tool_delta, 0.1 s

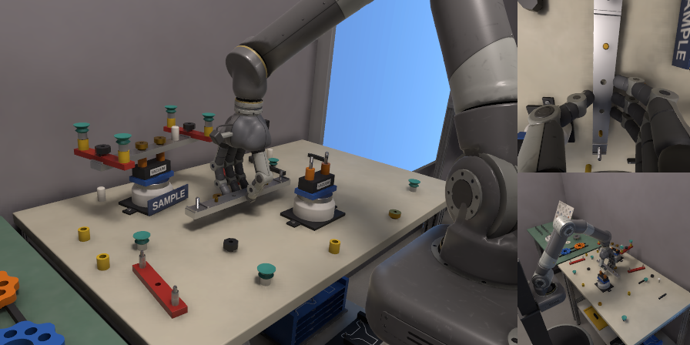R -16 370 900, -2 100 2, -72 -3 69, 26, tips 0 -27 175, 30 22 178, 0 22 178, -30 22 177. Base. Camera 428, 2 34 94, 100 -6 0

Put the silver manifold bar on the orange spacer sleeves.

R498499453500500500485t500522492i500489497m500488496r500490497 B500500500
